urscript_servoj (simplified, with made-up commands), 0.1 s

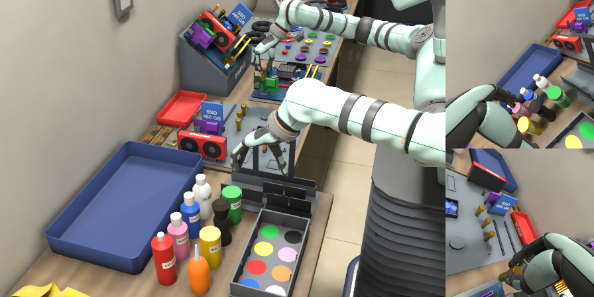R joints 63 63 -28 97 100 -88 31, 602 -242 124, 1 0 -100, 83 56 0, 9, tips 13 27 104, 21 46 105, 5 51 105. L joints 70 128 -47 123 -90 66 -173, 424 407 234, -6 0 -100, -100 -1 6, 81, tips 13 10 103, 18 -89 104, 3 -90 105. Torso joints 159. Base. Camera 216 1151 841, 30 -76 -58, -94 -34 -4
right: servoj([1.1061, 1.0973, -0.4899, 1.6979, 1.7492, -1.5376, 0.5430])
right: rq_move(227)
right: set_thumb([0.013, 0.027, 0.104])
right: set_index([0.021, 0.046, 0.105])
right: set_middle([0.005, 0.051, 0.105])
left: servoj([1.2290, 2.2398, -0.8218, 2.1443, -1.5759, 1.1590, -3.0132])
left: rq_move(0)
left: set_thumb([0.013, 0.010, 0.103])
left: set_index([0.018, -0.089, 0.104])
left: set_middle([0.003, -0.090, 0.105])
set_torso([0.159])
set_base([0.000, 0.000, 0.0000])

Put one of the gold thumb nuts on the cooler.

right: servoj([1.0235, 1.1916, -0.3950, 1.6830, 1.9497, -1.5529, 0.2922])
right: rq_move(255)
right: set_thumb([0.015, 0.043, 0.098])
right: set_index([0.019, 0.040, 0.103])
right: set_middle([0.005, 0.042, 0.102])
left: servoj([1.2284, 2.2392, -0.8210, 2.1442, -1.5773, 1.1597, -3.0127])
set_base([0.000, 0.000, -0.0002])
